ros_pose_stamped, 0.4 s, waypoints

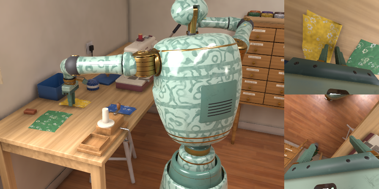R 464 -227 229, 0 0 -100, 1 100 0, 110. L 550 482 22, 0 1 -100, -78 63 1, 22. Base. Camera -1081 774 804, 83 -37 -41, -41 -91 0
right_pose: {position: {x: 0.4638, y: -0.2272, z: 0.2285}, orientation: {x: -0.003, y: -1.000, z: -0.002, w: 0.001}}
right_gripper: {position: 0.1100}
left_pose: {position: {x: 0.5499, y: 0.4817, z: 0.0220}, orientation: {x: -0.430, y: 0.903, z: 0.005, w: 0.001}}
left_gripper: {position: 0.0221}
base: {forward: 0.0000, left: 0.0000, turn_left: 0.000}

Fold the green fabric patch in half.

right_pose: {position: {x: 0.4638, y: -0.2273, z: 0.2285}, orientation: {x: -0.003, y: -1.000, z: -0.002, w: 0.001}}
left_pose: {position: {x: 0.5408, y: 0.4895, z: 0.0744}, orientation: {x: -0.430, y: 0.903, z: 0.005, w: 0.001}}
left_gripper: {position: 0.0331}
